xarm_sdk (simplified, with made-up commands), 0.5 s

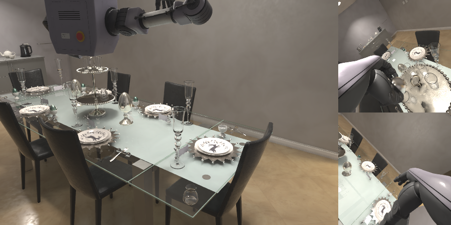R 216 -312 808, 0 0 -100, 100 0 0, 96, tips 15 -12 123, 26 105 124, 5 106 125, -16 106 122, -40 102 103. L 601 532 588, -1 0 -100, -51 -86 1, 39, tips 15 -18 124, 23 -72 125, 5 -72 125, -12 -43 56, -28 -40 51. Base. Camera -995 -891 791, 86 38 -35, 41 -91 0
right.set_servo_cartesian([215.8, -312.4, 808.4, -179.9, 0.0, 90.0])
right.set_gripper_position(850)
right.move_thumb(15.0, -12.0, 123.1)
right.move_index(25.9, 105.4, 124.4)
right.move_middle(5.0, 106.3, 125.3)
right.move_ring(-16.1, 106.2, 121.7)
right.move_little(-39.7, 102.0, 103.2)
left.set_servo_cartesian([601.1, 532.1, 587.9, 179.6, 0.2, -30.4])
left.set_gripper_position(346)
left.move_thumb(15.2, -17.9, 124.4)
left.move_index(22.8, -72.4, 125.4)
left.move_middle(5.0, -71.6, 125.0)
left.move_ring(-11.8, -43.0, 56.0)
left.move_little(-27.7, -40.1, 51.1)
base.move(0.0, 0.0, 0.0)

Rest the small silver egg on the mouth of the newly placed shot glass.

right.set_servo_cartesian([216.2, -313.2, 809.3, -180.0, 0.0, 90.0])
left.set_servo_cartesian([601.7, 530.4, 587.5, 179.6, 0.3, -30.4])
left.set_gripper_position(217)
left.move_thumb(15.9, -29.8, 122.4)
left.move_index(21.7, -66.2, 124.4)
left.move_middle(5.0, -65.9, 123.3)
left.move_ring(-11.7, -43.1, 56.0)
left.move_little(-27.5, -40.2, 51.0)
base.move(-4.3, 5.1, 0.7)
